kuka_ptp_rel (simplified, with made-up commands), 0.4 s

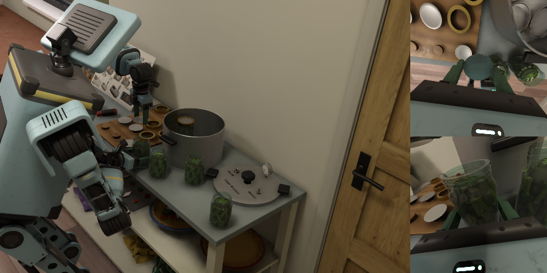R joints 44 7 -81 104 -50 -67 -105, 412 113 44, 92 34 -21, 35 -94 -2, 75. L joints 128 45 -107 117 97 -80 80, 434 195 170, 0 0 -100, 17 -99 0, 64. Torso joints 438. Base. Camera -151 -1441 1082, 42 76 -49, 89 -44 7

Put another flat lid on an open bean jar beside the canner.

R: PTP_REL {A1 0.21, A2 -0.06, A3 0.07, A4 0.40, A5 0.13, A6 -0.24, A7 -0.45}
R: GRIP(69.6)
L: PTP_REL {A1 -1.75, A2 -11.86, A3 0.71, A4 -6.90, A5 0.60, A6 2.10, A7 7.33}
L: GRIP(58.5)
SET_torso({t1 -2.0})
